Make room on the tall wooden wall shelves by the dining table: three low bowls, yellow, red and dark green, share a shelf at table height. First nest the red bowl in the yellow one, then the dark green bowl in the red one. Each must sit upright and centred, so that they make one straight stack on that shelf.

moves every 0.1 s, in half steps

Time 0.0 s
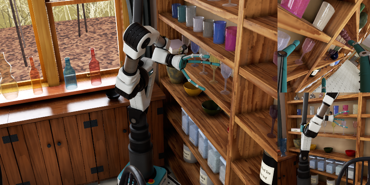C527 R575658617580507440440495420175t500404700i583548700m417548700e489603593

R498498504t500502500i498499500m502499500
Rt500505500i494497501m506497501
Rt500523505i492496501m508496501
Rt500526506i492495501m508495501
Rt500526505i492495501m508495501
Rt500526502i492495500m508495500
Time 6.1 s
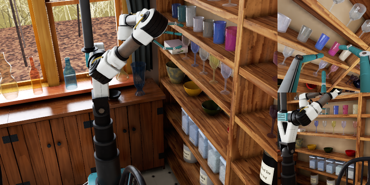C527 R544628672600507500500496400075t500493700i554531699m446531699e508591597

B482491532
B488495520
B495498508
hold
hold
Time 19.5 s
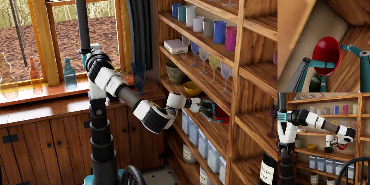C527 R600737654591538516463592493097t500536674i556532699m443531699e505688560

R447492602501502499500e539534565
R443494614
R440494623
R440494625500502500500
R441492627499502501500
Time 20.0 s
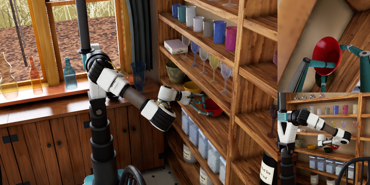C527 R589737677591538516463593494097t500536674i556532699m443531699e513697578

R442490626498502504500e536538614
R445490626498502507500e535530618
R447488624498500513500
R451488615498500516500
R459488602498500516500
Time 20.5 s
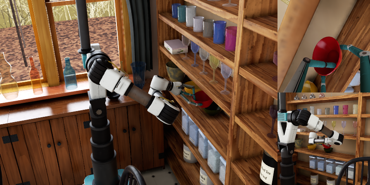C527 R579736703589544514457590493097t500536674i556532699m443531699e521704603

R466490581498500513500
R476492559498500510500
R485494533
R491496517
hold
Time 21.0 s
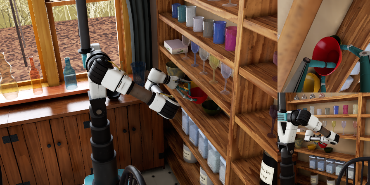C527 R574735714585550514450587493097t500536674i556532699m443531699e522705615

hold
hold
R491496517499494499500
R486496535499488499500
R478498562499480499500
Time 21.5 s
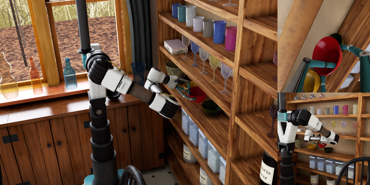C527 R573735718585550517451587490097t500536674i556532699m444531699e522705616

R473500583500474497500
R473500602500468497500
R474502615502466496500
R481504623503468494500
R486506626503472492500
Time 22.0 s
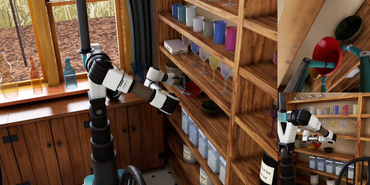C527 R569736741581548535456588481097t500536674i556532699m443531699e523704625

R495506626505476490500
R502508625506480489500
R512512621509484486500e489498579
R519514617510488482500
R525524603509494483500
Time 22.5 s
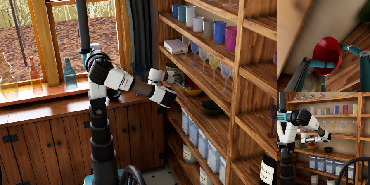C527 R571739767580538546467592480097t500536674i556532699m443530699e521704642

R527534587507496487500
R526538569504498496500
R525540553500498503500
R521528537494500508500
R516518523493500513500
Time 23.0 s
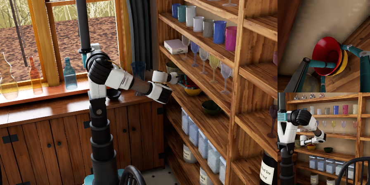C527 R577746780580538547468593480096t500536674i555531699m443530699e517706655

R514510517491500514500
R510508513491500514500
R508506512493500513500
R505504509494500511500
R504502507494500508500
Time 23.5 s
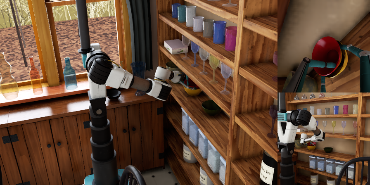C527 R579749782576547545459588476096t500536674i556530699m443530699e517703659

R503502506496500507500t500499501i498501500m503502500
Ri497502500m506503500
Rt500499502i496504501m508504501
Rt500501500i494504501m509504501
Rt500504497i491504501m509503501
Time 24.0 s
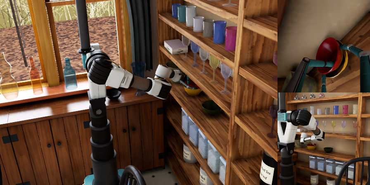C527 R579749783575550544457587474095t500533677i556532700m444533700e517701661

Rt500506494i489503500
hold
Rt500489509i498499500
Rt500489508m508501500
Rt500489508
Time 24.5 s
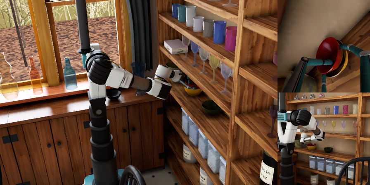C527 R579749783574550544457587475088t500523684i558531699m446532700e517702661

Rt500488507i496501500m504504500
R500504500t500488507
Rt500488507
Rt500487506
Rt500488505i497501500
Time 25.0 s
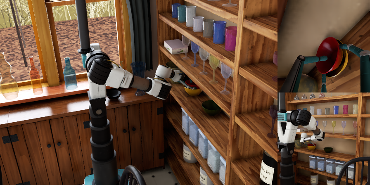C527 R579749783574550544457587475076t500505694i558531699m446532700e517702661

Rt500490505m503504500
Rt500494503
Rt500496502i498501500
Rt500498501
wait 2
R490504493500500497500i499501500m502504500
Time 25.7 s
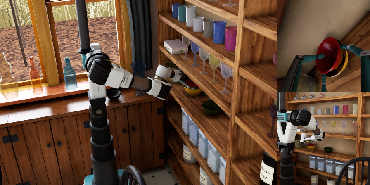C527 R579749783574550544457587475075t500496699i558531699m446532700e517702661

R479502487502500493500
R462496478502500493500
R451490472
R437484463497500500500i498500500
R434478450494500505500i498498500m506501500
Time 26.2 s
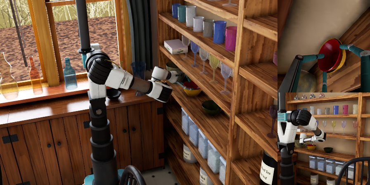C527 R573748778576548545459588475076t500496699i557532699m448535700e517704656

R446480428494502508500i499498500
R463486405494502508500t500499500e527500417
R485496388496504507500t500498501e527498403
R502498380496506507500
R515500379497508506500
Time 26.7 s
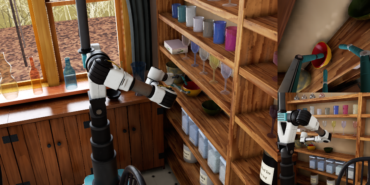C527 R566746759574553542454585473073t500494700i557530699m453534700e522704638

R524500379497508506500
R529502379497510503500
R535502379497510503500
R538504379499510501500
R542506381499508501500
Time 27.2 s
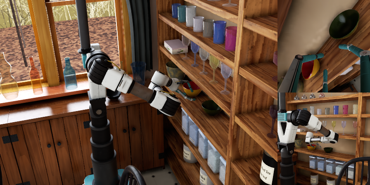C527 R572747733574556536450583475073t500494700i557530699m453534700e524703616

R545512387500508497500
R546516394
R544520407502506496500
R541520418503506494500
R534516437
